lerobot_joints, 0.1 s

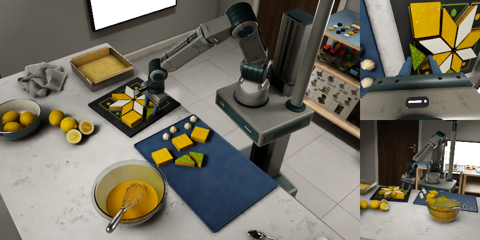R joints -33 32 -50 113 19 39 -41, 526 -96 48, 7 -23 -97, 27 -93 24, 43. Torso joints 509. Base. Camera 975 954 1004, -36 -65 -67, -87 49 1
{"j1.pos": -33.2, "j2.pos": 31.9, "j3.pos": -49.6, "j4.pos": 113.5, "j5.pos": 18.6, "j6.pos": 39.1, "j7.pos": -40.5, "grip.pos": 39, "t1.pos": 509.1, "forward.pos": 0.0, "left.pos": 0.0, "turn_left.pos": 0.0}

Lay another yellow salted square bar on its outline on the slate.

{"j1.pos": -31.2, "j2.pos": 32.3, "j3.pos": -49.0, "j4.pos": 112.5, "j5.pos": 18.7, "j6.pos": 39.3, "j7.pos": -41.8, "grip.pos": 39, "t1.pos": 509.1, "forward.pos": 0.0, "left.pos": 0.0, "turn_left.pos": 0.0}
